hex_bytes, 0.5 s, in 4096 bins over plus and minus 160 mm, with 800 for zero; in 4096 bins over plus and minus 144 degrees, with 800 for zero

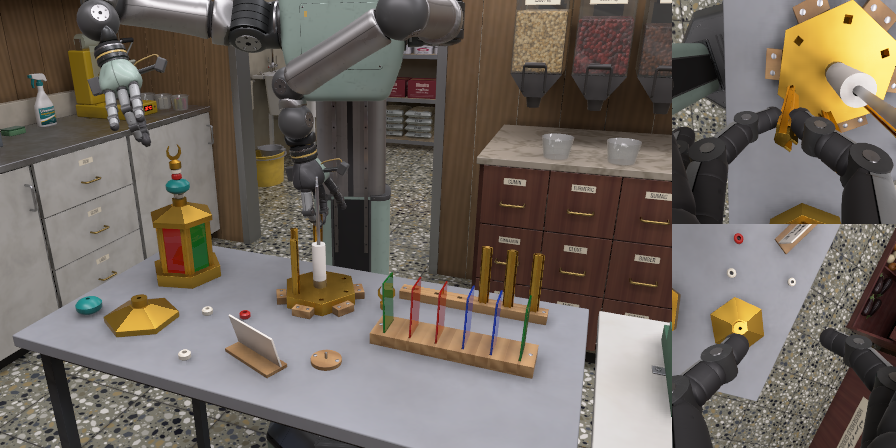R -383 245 1138, 32 90 -29, 13 -35 -93, 53, tips 0 -36 145, 23 103 129, 0 35 147, -23 103 129. L -45 479 1284, 20 98 2, -38 9 -92, 2, tips 0 12 144, 23 -83 143, 0 -8 146, -23 -78 145. Base. Camera 1489, -1 36 93, 100 2 0

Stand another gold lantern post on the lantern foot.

80080080080080080093D8008008008008008008008008008008008007F080E8218028107FFFFF800800800800800800800800800800800800800800800
